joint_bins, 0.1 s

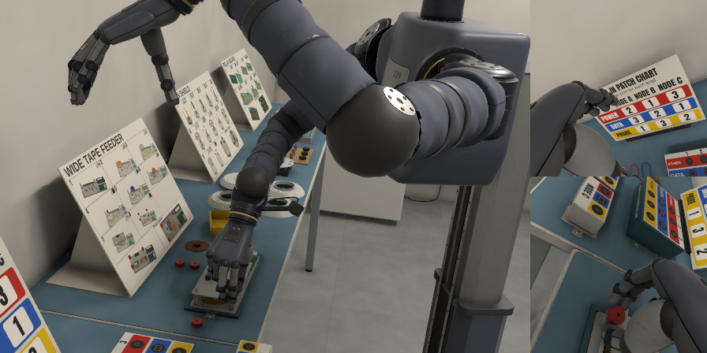R joints 36 34 -79 110 34 -49 14, 379 -8 49, 0 -1 -100, 46 89 -1, 24, tips 15 27 124, 24 66 125, 6 66 125, -10 42 59, -22 41 53. L joints 92 51 -58 103 70 -98 44, 560 253 503, 0 0 -100, -100 0 0, 96, tips 15 12 123, 21 -106 124, 4 -106 125, -13 -107 122, -28 -104 102. Torso joints 862. Base. Camera 476 1068 699, -12 -93 -35, -99 10 7

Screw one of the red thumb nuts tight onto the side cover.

143 126 116 119 167 134 82 67 128 128 128 128 128 128 128 128 128 128 128 129 128 128 128 128 128 128 128 128 128 128 255 128 128 128 128 128 128 128 128 128 128 128 128 128 128 128 128 128 128 128
